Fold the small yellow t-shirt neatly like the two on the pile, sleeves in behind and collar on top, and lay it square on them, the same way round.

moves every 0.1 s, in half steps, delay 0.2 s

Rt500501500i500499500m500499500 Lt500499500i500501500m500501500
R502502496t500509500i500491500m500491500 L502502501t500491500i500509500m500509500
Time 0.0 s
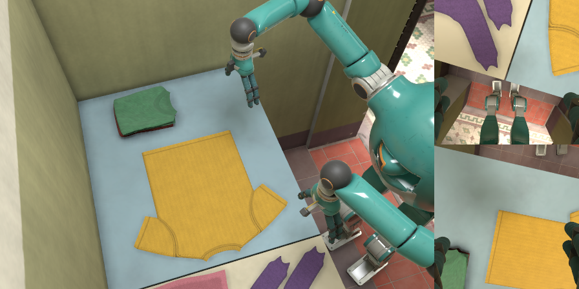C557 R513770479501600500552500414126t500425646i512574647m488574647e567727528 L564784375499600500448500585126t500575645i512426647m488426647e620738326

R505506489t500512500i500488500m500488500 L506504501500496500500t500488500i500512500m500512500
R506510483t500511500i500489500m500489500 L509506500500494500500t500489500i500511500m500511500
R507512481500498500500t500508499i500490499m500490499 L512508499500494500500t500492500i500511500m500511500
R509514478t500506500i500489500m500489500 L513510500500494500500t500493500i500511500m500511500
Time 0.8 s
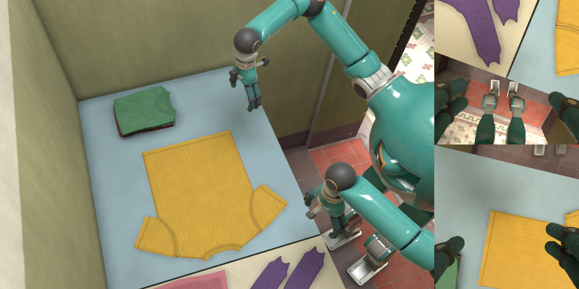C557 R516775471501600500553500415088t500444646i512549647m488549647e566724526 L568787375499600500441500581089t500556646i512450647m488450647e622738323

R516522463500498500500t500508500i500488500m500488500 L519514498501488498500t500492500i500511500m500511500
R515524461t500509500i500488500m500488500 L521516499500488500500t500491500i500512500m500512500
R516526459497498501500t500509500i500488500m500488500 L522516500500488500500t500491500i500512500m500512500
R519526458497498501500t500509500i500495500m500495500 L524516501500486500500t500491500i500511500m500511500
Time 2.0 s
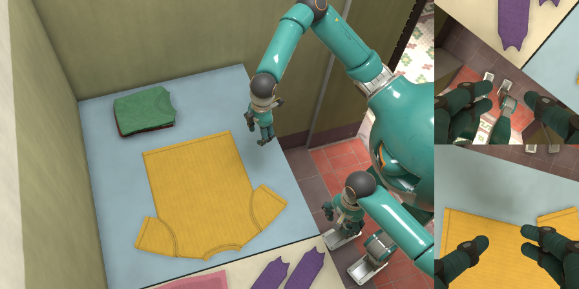C557 R527792444501600500557500418034t500473645i512524646m488524646e563717508 L582797375500600500420500560036t500528646i512475646m488475646e630741316

R517526457t500497501e483510471 L522516500500486500500
R517526461500498500500e482512473 L522516500501488498500
R514524462e483512476 L522516500501488498500
R513522464498498499500e484512474 L521516499500488500500
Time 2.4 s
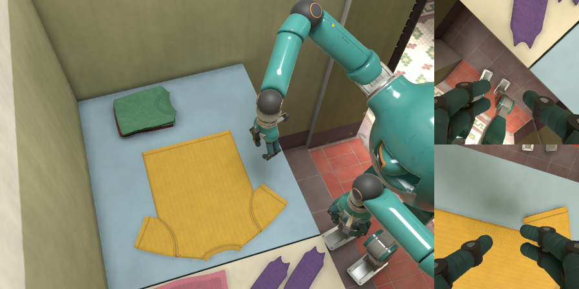C557 R531798435500600501558500418034t500474645i512525646m488525646e559719502 L587801375500600500414500551036t500527646i512474647m488474647e632742314

R512522466e485514477 L518514500500490500500
R513518469499498502500e485516477 L516510499500490500500
R512518470e486516479 L516512499500492500500
R511516474500498500500e487514480 L513510500500492500500
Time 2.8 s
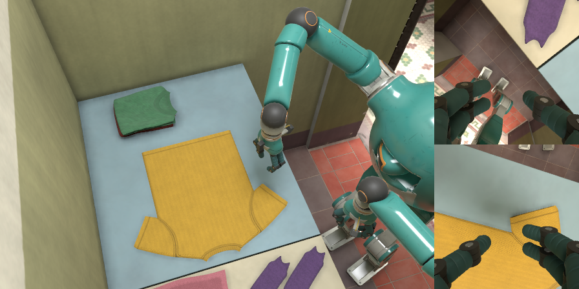C557 R534802427500600500559500419036t500473645i512526646m488526646e555722496 L592804374500600500410500544036t500527646i512474647m488474647e634743312

R510514476e491510482 L513508502500492500500
R508512479e491512487 L511508501500494500500
R505510485e489516490 L509508500500496500500
R503506490e491514496 L507504499501496498500
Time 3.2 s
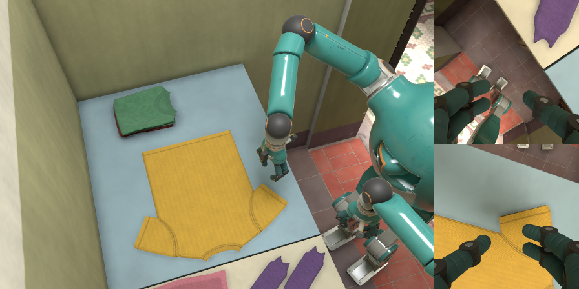C557 R536806422500600500560500420036t500473645i512526646m488526646e553725492 L594806375499600500408499539036t500527646i512474647m488474647e636743311

hold
hold
R500500500
R500500500
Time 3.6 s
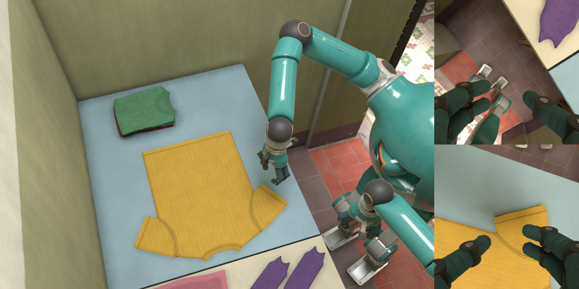C557 R537806421500600500560500420036t500473645i512526646m488526646e552726491 L595807374500600501407500537036t500527646i512474647m488474647e636744311

R498498504
R495494506499502502500
R490492511
R487488518500504504500
R482484522502508505500e510486516
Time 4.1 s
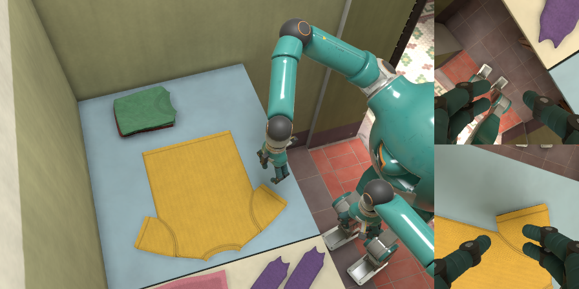C557 R536805422499600500559500419036t500473645i512526646m488526646e552726493 L595807374500600501407500537036t500527646i512474647m488474647e636744311

R480482526502508505500e513482518
R478478531500510504500e513486524
R477478538500512504500e514488529
R476474539499512506500e516486530
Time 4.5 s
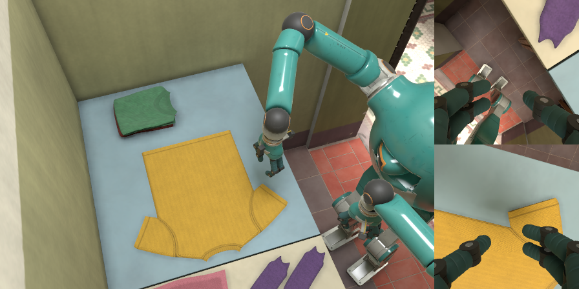C557 R531801428496600501554503416036t500473645i512526646m488526646e555723497 L595807374500600501407500537036t500527646i512474647m488474647e636743311

R476474544499512506500e516490535
R476472548500514504500e519490538 L500500500
R479474552500516504500e518494540
R481474553498516504500e521496544
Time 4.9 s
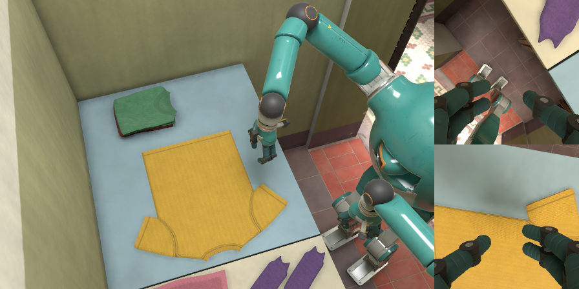C557 R526796437491600501545505411036t500473645i512526646m488526646e558721505 L595807374500600501407500537036t500527646i512474647m488474647e636744311

R481476556496516503500e522498546
R485480557496518500500e521504548
R489482555494518499500e519508547
R492488552495516497500e517514546
